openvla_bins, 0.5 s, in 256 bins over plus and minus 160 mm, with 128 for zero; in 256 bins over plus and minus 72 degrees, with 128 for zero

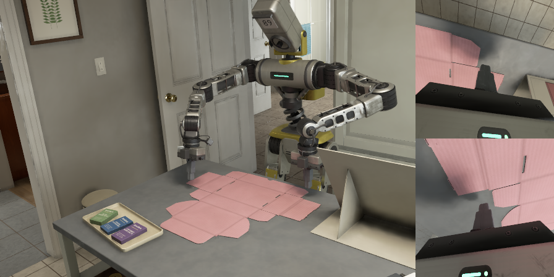R -66 149 1638, -2 99 14, 72 12 -69, 0. L 357 162 1488, 9 94 32, 72 16 -68, 0. Base. Camera 1561, -9 -95 -31

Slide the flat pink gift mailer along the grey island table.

132 157 137 128 128 128 0 131 157 136 128 128 128 3 128 128 128
